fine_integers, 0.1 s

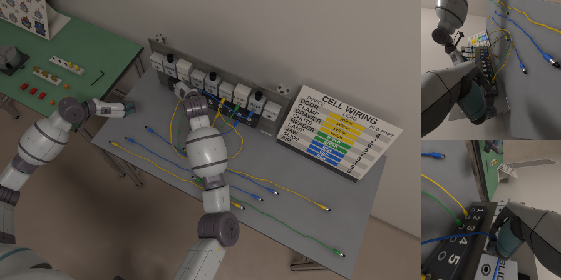R 1000 147 211, 78 -5 -62, 6 100 1, 0, tips 23 51 134, 28 64 135, 9 55 79. L 814 400 159, 78 12 -61, -20 98 -7, 6, tips 24 -39 133, 27 -78 136, 9 -54 93. Base. Camera 365 -266 1279, 37 20 -91, 46 -89 0
99992,14661,21064,733,22372,-270,0,2342,5068,13369,2791,6407,13510,873,5544,7870,81432,40032,15910,-2594,22151,370,628,2363,-3934,13339,2675,-7773,13567,891,-5432,9271,0,0,0

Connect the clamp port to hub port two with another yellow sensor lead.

98710,13764,21713,728,22376,-298,0,2592,6268,12819,2991,5407,13060,871,5476,7916,81432,40048,15904,-2596,22150,367,634,2372,-3942,13339,2677,-7779,13563,893,-5434,9284,12,-1,0
